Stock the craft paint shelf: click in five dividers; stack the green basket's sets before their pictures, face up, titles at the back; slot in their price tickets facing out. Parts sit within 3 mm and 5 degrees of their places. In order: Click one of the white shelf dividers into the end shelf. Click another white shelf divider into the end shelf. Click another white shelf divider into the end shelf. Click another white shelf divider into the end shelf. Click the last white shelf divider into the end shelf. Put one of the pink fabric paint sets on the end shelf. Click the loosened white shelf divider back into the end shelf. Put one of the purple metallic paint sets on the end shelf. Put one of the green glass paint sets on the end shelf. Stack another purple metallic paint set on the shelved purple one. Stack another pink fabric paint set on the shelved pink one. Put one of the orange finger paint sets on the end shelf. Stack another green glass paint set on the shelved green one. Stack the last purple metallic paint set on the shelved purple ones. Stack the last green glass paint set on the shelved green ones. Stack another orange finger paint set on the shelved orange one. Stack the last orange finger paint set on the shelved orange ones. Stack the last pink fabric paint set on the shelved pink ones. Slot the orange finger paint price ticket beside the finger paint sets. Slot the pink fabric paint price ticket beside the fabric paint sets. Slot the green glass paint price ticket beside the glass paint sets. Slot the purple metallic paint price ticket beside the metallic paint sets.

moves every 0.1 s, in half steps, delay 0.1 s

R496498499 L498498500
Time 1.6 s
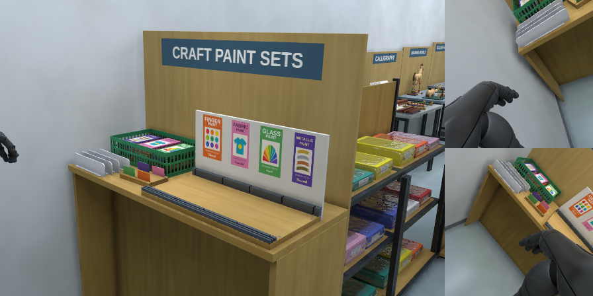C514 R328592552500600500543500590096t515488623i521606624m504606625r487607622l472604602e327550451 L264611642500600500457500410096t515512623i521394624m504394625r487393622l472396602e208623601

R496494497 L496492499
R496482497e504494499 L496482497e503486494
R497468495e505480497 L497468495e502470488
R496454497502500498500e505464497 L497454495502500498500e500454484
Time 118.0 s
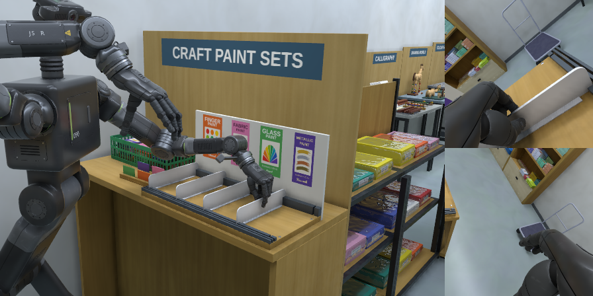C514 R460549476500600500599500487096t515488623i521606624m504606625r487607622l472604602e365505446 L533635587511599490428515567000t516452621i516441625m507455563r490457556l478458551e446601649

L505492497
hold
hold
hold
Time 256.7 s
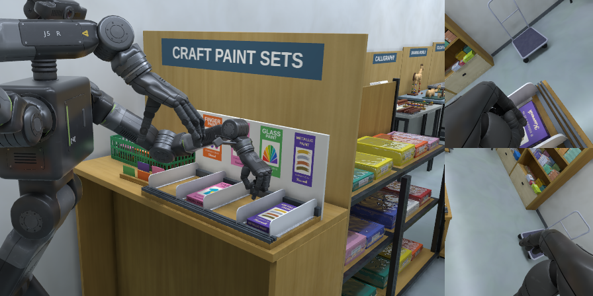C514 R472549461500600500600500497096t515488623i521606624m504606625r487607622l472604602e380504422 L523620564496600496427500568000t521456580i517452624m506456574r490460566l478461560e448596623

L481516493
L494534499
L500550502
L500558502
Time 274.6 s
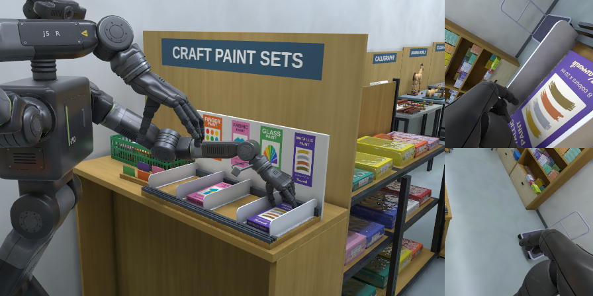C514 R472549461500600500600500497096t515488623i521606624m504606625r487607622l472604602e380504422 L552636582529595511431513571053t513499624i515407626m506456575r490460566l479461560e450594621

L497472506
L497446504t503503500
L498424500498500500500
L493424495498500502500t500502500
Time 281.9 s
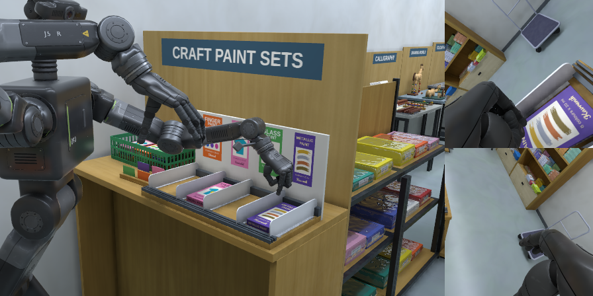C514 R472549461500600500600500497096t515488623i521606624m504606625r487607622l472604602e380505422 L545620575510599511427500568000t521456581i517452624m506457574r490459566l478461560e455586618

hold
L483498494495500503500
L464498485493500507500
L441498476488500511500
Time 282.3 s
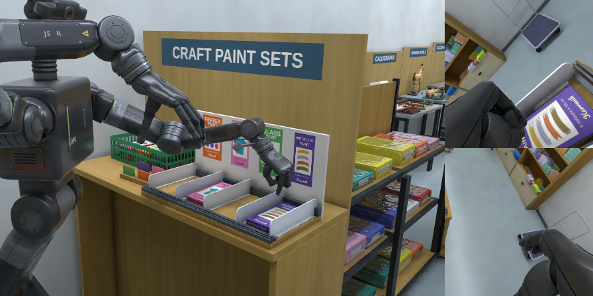C514 R472549461500600500600500497096t515488623i521606624m504606625r487607622l472604602e380505422 L544620574509599510427500568000t521456581i517452624m506457574r490459566l478461560e455587618

L425498470484500514500
L416498464482500516500
L418498465482500516500
L433498471486500514500
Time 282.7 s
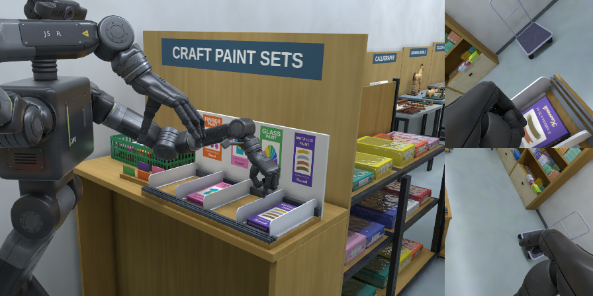C514 R472549462500600500600500497096t515488623i521606624m504606625r487607622l472604602e380505422 L531620568501600501427500568000t521456581i517452624m506457574r490459566l478461560e450594622

L450500479488500511500
L473510488493500507500
L488524496
L496542499
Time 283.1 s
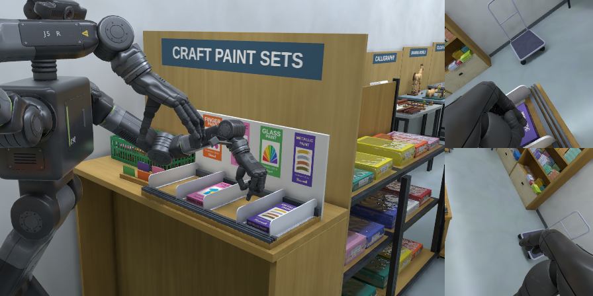C514 R472549461500600500600500497096t515488623i521606624m504606625r487607622l472604602e380505422 L520620562494600493426500568000t521456581i517452624m506457574r490459566l478461560e445599623

L500554502
L499558504
L499552504
L498540502
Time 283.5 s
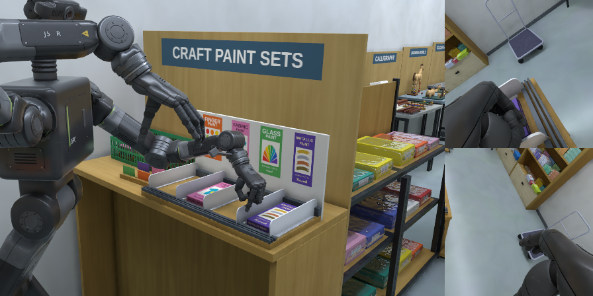C514 R472549461500600500600500497096t515488623i521606624m504606625r487607622l472604602e380505422 L520630562493599492427500568000t521456581i517452624m506457574r490459566l478461560e443602623

L498528502
L497526504
L499532506
L503532506
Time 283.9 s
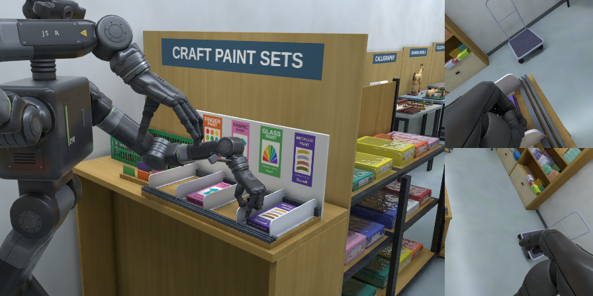C514 R471549462500600500600500497096t515488623i521606624m504606625r487607622l472604602e380505422 L520634562494599492427501568000t521456580i517452624m506457574r490459566l478461560e442603622

L507532509
L507532509t499499500
L507532509
hold
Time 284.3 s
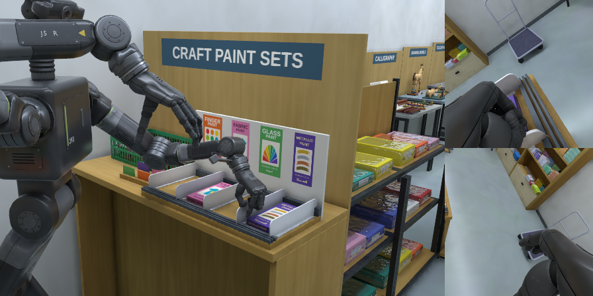C514 R471549461500600500600500497096t515488623i521606624m504606625r487607622l472604602e380504422 L521634562493599492427500568000t522457581i517452624m506457574r490459566l478461560e443603622

hold
L497516508
L493502509
L493480509t499502501
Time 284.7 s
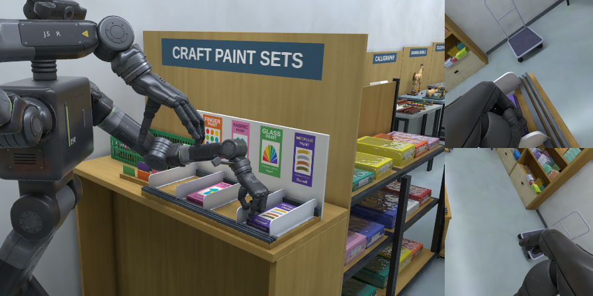C514 R472549461500600500600500497096t515488623i521606624m504606625r487607622l472604602e380504422 L522636562493599493427499568000t521454579i517452624m506457574r490459566l478461560e443603621

L495454509
L499430506t499503502
L503424505500500498500t500501501
L517438508505500495500
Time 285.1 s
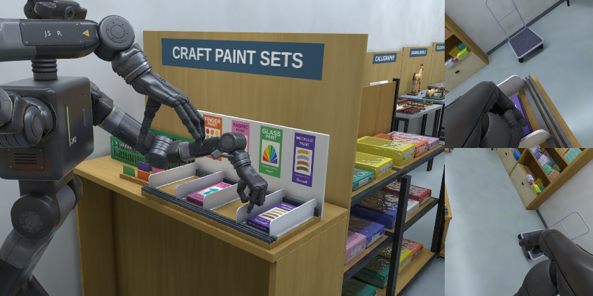C514 R472549462500600500600500497096t515488623i521606624m504606625r487607622l472604602e380504422 L521629563493599493427500568000t520455580i517452624m506457574r490459566l478461560e444601623

L534456517507500493500t501500500
L555478528512500489500
L568490533514500486500
L574498538517500482500
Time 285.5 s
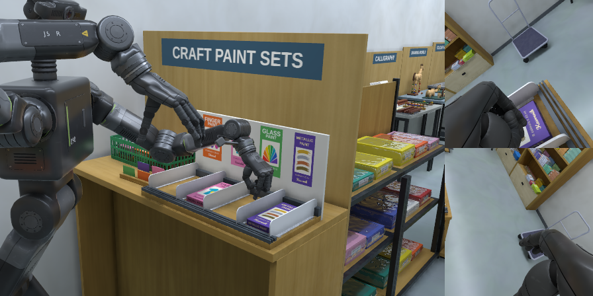C514 R472549461500600500600500497096t515488623i521606624m504606625r487607622l472604602e380505422 L528620566497600497426500568000t521456581i517452624m506457574r490459566l478461560e449595622

L570498538516500484500
L556498530514500486500
L541498522512500489500
L520498513
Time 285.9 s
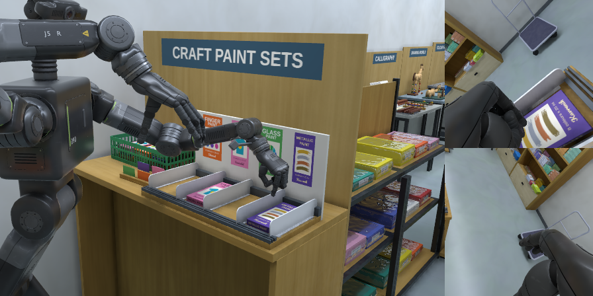C514 R472549461500600500600500497096t515488623i521606624m504606625r487607622l472604602e380505422 L542620573507599508427500568000t521456581i517452624m506457574r490459566l478461560e454588619

hold
hold
L498498502
hold
L497504504
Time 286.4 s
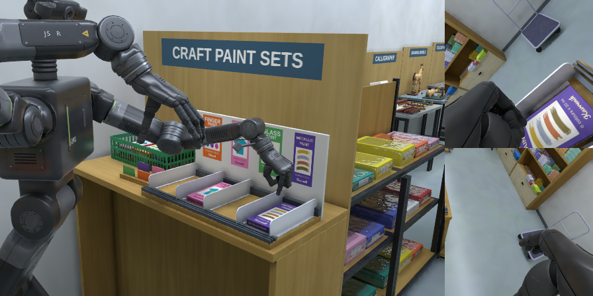C514 R472549461500600500600500497096t515488623i521606624m504606625r487607622l472604602e380505422 L545620575510599511427500568000t521456581i517452624m506457574r490459566l478461560e455587618

L495514507
L490530511
L490542515
L492548513
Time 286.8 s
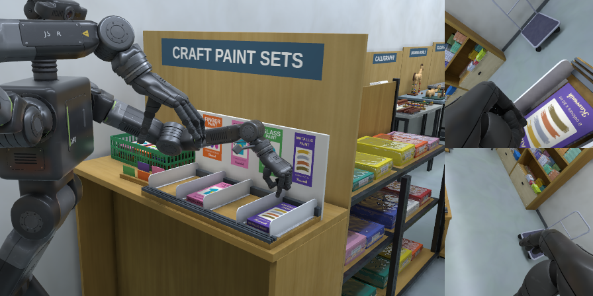C514 R472549461500600500600500497096t515488623i521606624m504606625r487607622l472604602e380505422 L545623575510599511427500568000t521456581i517452624m506457574r490459566l478461560e454588618

L495548509
L497538504
L498528502
L498514502
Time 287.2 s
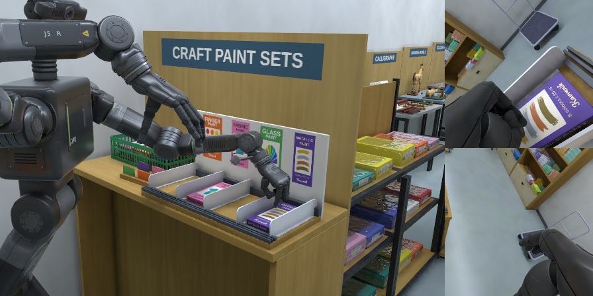C514 R472549462500600500600500497096t515488623i521606624m504606625r487607622l472604602e380505422 L544632577510599511427500568000t521456581i517452624m506457574r490459566l478461560e452592618

L498506502
hold
L498498502
hold
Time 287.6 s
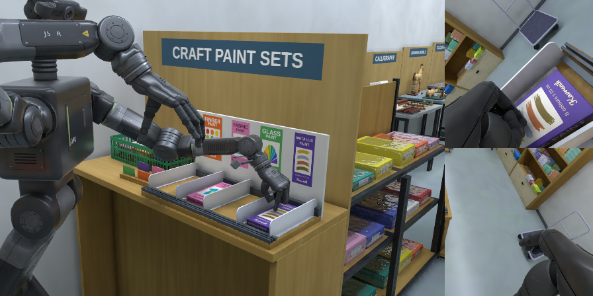C514 R472549461500600500600500497096t515488623i521606624m504606625r487607622l472604602e380505422 L544635577510599511427500568000t521456581i517452624m506457574r490459566l478461560e451593618

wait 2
L498500502
L498502502
L498502502
L498502502
L498502502
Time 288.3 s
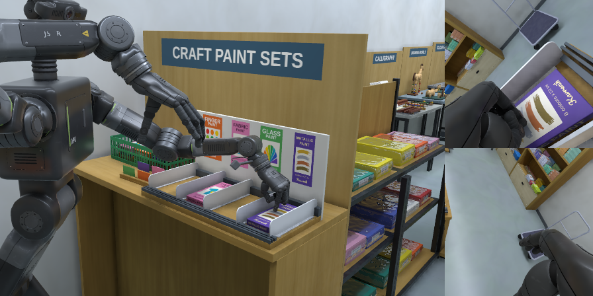C514 R472549461500600500600500497096t515488623i521606624m504606625r487607622l472604602e380505422 L544635577510599511426500568000t521456581i517452624m506457574r490459566l478461560e451593618

L498502502
L498502502
hold
L497502504
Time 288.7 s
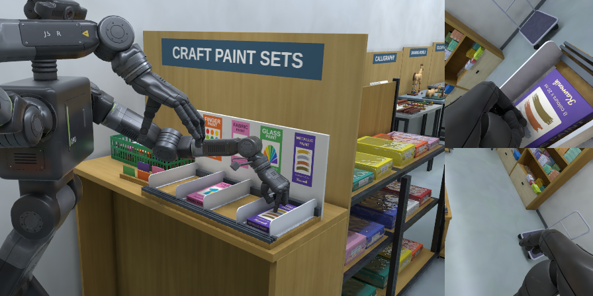C514 R472549461500600500600500497096t515488623i521606624m504606625r487607622l472604602e380505422 L544636577510599511427500568000t521456581i517452624m506457574r490459566l478461560e451593618

L497502504i500499500
L497504504
L498498502
Li499497501
Li500501500
Li499497501
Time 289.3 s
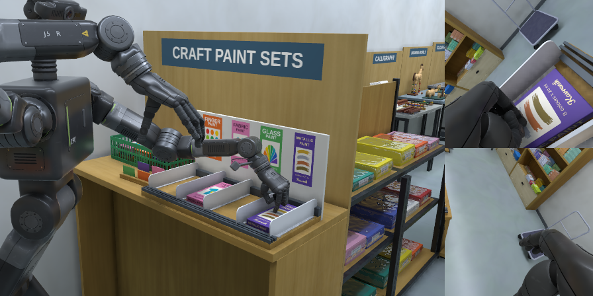C514 R472549461500600500600500497096t515488623i521606624m504606625r487607622l472604602e380505422 L544636577510599511427500568000t521456581i517451624m506457574r490459566l478461560e451593618

Li500498501
Li500499500
hold
Li500501499
L499502504i500498501
L500502502i499497501
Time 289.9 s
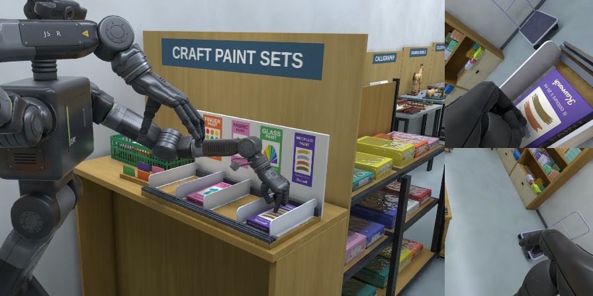C514 R472549461500600500600500497096t515488623i521606624m504606625r487607622l472604602e380505422 L544636577510599511427500568000t521456581i517451624m506457574r490459566l478461560e451593618

Li500502499
L500502500i500501499
L502502500i500499500
Li501503499
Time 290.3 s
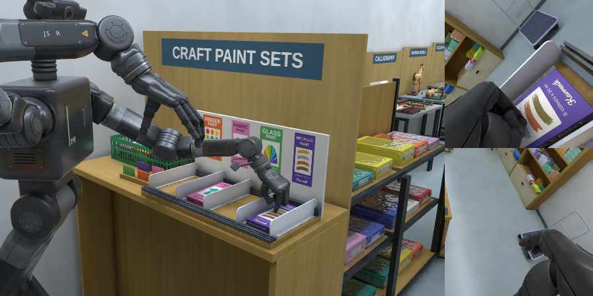C514 R472549461500600500600500497096t515488623i521606624m504606625r487607622l472604602e380505422 L544636577510599511427500568000t521456581i517452624m506457574r490459566l478461560e451593617

Li500499501
L498500502i501504499
Li500502499
Li501505498
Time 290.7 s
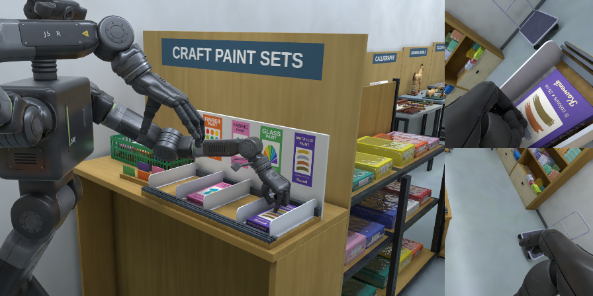C514 R472549461500600500600500497096t515488623i521606624m504606625r487607622l472604602e380505422 L544636576510599511427500568000t521456581i518454624m506457574r490459566l478461560e451593617

Li500504498
hold
L500500502i500502499
Li499495502
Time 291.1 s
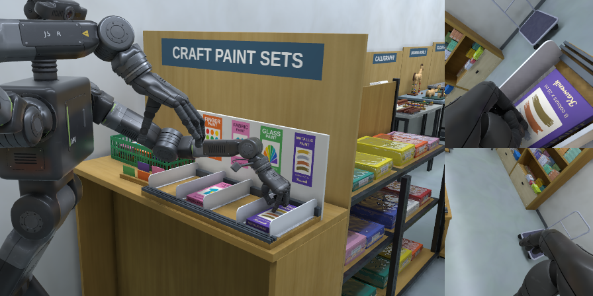C514 R472549461500600500600500497096t515488623i521606624m504606625r487607622l472604602e380505422 L544637576510599511427500568000t521456581i519460621m506457574r490459566l478461560e451593617

Li499493503
L500498500i498492504
L502500500i499493503
L502502498i499494502
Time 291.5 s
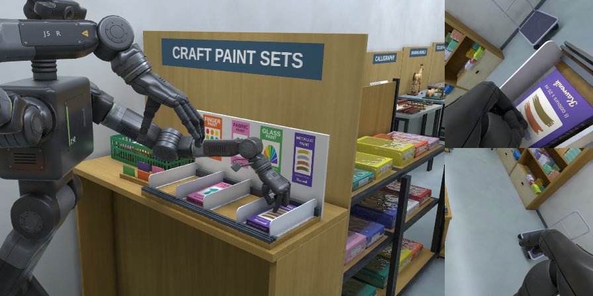C514 R472549461500600500600500497096t515488623i521606624m504606625r487607622l472604602e380505422 L545636576510599511427500568000t521456581i518456623m506457574r490459566l478461560e452593617

L502502498i499494502
hold
L502502500i499493503
hold
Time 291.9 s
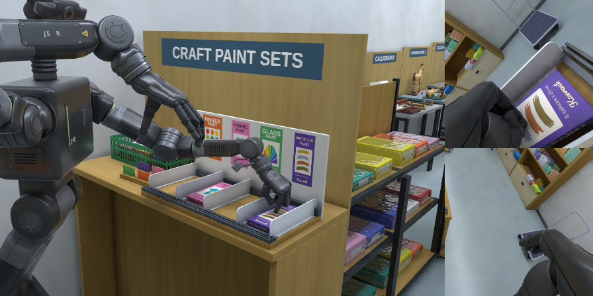C514 R472549461500600500600500497096t515488623i521606624m504606625r487607622l472604602e380505422 L545636576510599511427500568000t521456581i518455623m506457574r490459566l478461560e452592616

Li499494502
hold
Li499496501
Li499497501
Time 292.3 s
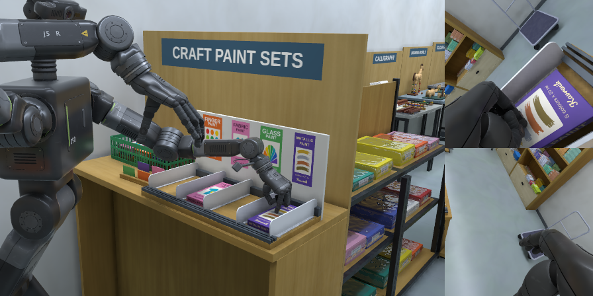C514 R472549461500600500600500497096t515488623i521606624m504606625r487607622l472604602e380505422 L545636575510599511427500568000t521456581i518454624m506457574r490459566l478461560e452592616

L498500502
L497498504
L497494504i499498501
L500484502i500499500
L500468502i500501499
L500448502i500501500
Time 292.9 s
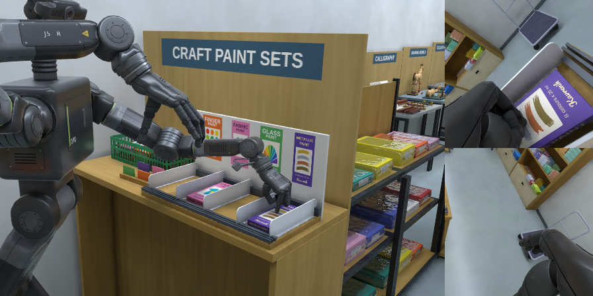C514 R472549461500600500600500497096t515488623i521606624m504606625r487607622l472604602e380505422 L545635575510599511427500568000t521456581i517452625m506457574r490459566l478461560e452592616

L497430504i500501500
L498426502
L498434502i500499500
L498454502
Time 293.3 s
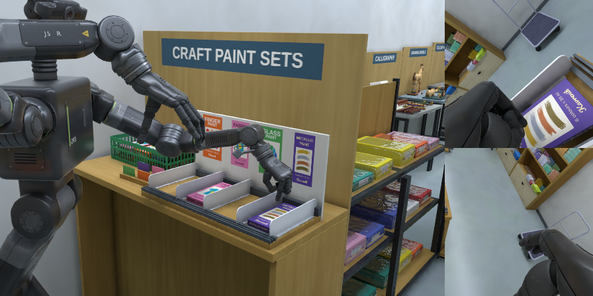C514 R472549461500600500600500497096t515488623i521606624m504606625r487607622l472604602e380505422 L545624576510599511426500568000t521456581i517454624m506457574r490459566l478461560e454588618

L498474502
hold
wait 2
Lt506495503i498487504m500500505r500501501
Lt519480508i499455503m499492528r500503514l500501504
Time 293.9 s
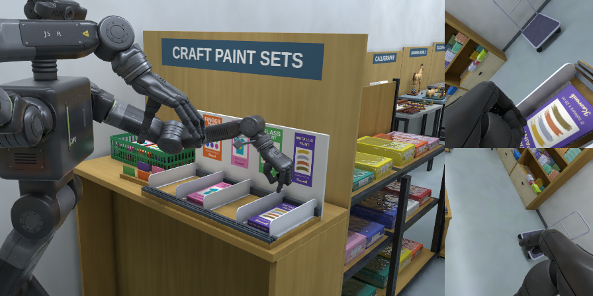C514 R472549461500600500600500497096t515488623i521606624m504606625r487607622l472604602e380505422 L545618575510599511427500568000t521456581i517452624m506457574r490459566l478461560e455586618

Lt529466506i502427489m497452550r497479545l497496524
Lt529457498i506424473m497407534r493428549l488463543
Lt518458485i507445470m499404503r492396516l485425529
Lt508471483i508474480m501438481r495415487l486425504
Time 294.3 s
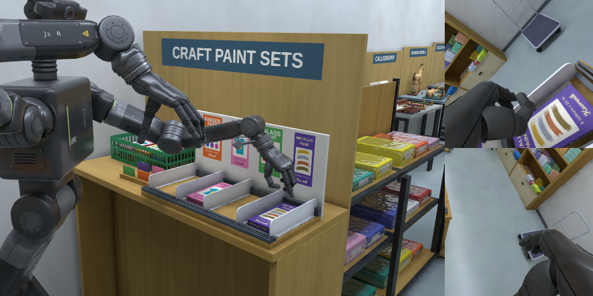C514 R472549461500600500600500497096t515488623i521606624m504606625r487607622l472604602e380505422 L545618575510599511427500568011t550425590i518386620m504414626r487441611l476457586e455586618

Lt499484486i506490490l490454486
Lt498497498i504499499m501502501r500491492
Lt497508509i503508507m500542519r501516512l500503502
Lt492516517i503519514m500592502r504571519l504537514
